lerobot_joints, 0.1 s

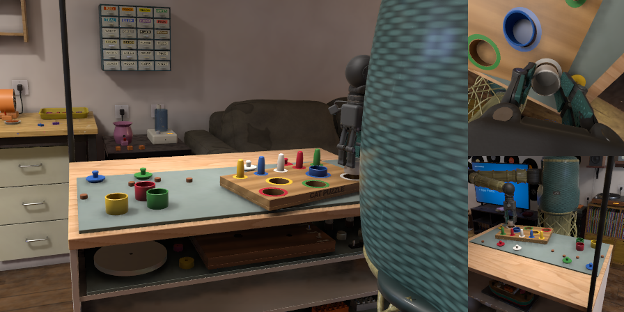R joints 93 77 80 138 85 84 -115, 483 -317 90, 0 1 -100, -6 -100 -1, 47. Torso joints 619. Camera -240 675 380, 76 -61 -24, -62 -79 2
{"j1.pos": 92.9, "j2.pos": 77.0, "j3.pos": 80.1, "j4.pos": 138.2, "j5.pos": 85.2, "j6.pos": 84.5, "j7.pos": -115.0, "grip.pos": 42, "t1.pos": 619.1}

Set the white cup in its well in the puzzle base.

{"j1.pos": 92.2, "j2.pos": 76.9, "j3.pos": 79.3, "j4.pos": 138.1, "j5.pos": 84.0, "j6.pos": 83.6, "j7.pos": -114.9, "grip.pos": 33, "t1.pos": 619.1}
